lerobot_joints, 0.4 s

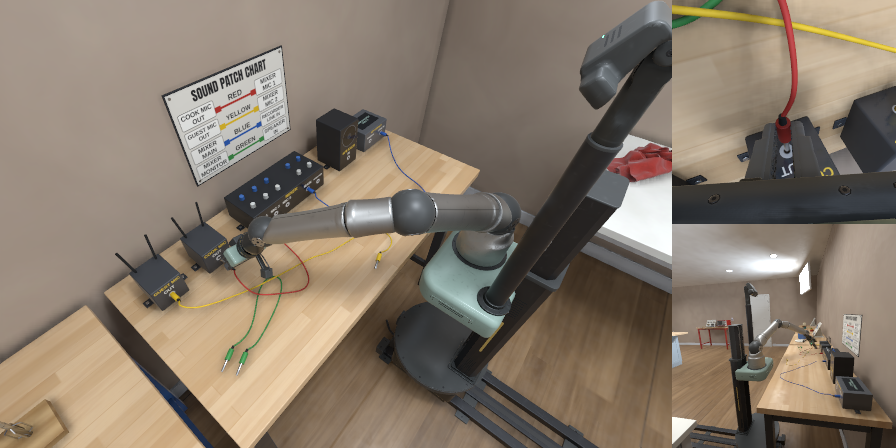R joints -73 59 -45 73 43 29 28, 575 538 53, 52 25 -81, -1 96 29, 12. Torso joints 503. Base. Camera -26 799 878, 42 -52 -74, -77 -63 1
{"j1.pos": -73.1, "j2.pos": 58.9, "j3.pos": -44.5, "j4.pos": 73.3, "j5.pos": 43.2, "j6.pos": 28.8, "j7.pos": 28.2, "grip.pos": 11, "t1.pos": 503.1, "forward.pos": 0.0, "left.pos": 0.0, "turn_left.pos": 0.0}

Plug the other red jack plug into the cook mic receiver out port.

{"j1.pos": -70.2, "j2.pos": 60.7, "j3.pos": -44.1, "j4.pos": 68.9, "j5.pos": 43.0, "j6.pos": 30.5, "j7.pos": 28.3, "grip.pos": 0, "t1.pos": 503.1, "forward.pos": 0.0, "left.pos": 0.0, "turn_left.pos": 0.0}
